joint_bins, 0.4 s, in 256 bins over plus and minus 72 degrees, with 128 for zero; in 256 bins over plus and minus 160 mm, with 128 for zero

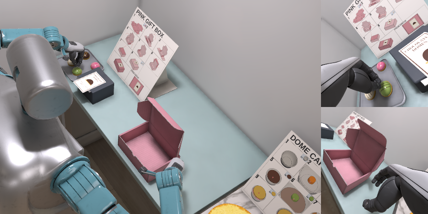R joints 21 75 -30 136 47 -51 49, 410 -244 116, 3 22 -97, 97 24 8, 50, tips 15 14 124, 21 79 125, 4 79 125. L joints 42 73 -47 98 52 -47 36, 521 451 61, 1 0 -100, -99 -11 -1, 0, tips 15 -42 124, 22 -52 126, 4 -50 125. Torso joints 291. Base. Camera -227 -692 1319, 51 43 -74, 73 -67 11

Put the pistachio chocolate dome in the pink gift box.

128 128 128 128 128 128 128 132 128 128 128 128 128 128 128 128 128 129 127 128 125 129 128 126 139 128 153 128 128 105 128 128 106 128 128 128 128 128
